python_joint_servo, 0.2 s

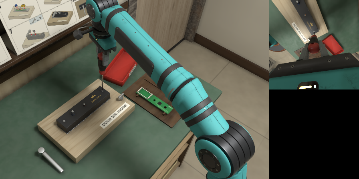R joints 7 18 63 0 98 95, 828 -91 268, 1 0 -100, 98 -21 1, 31. Base. Camera 250 427 992, 41 -52 -75, -72 -69 8
arm.servo_j([0.119, 0.323, 1.097, 0.003, 1.711, 1.661])
arm.gripper.move(0.031)
base.move(0.000, 0.000, 0.000)

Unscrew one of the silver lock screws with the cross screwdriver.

arm.servo_j([0.118, 0.329, 1.089, 0.002, 1.722, 2.264])
arm.gripper.move(0.022)
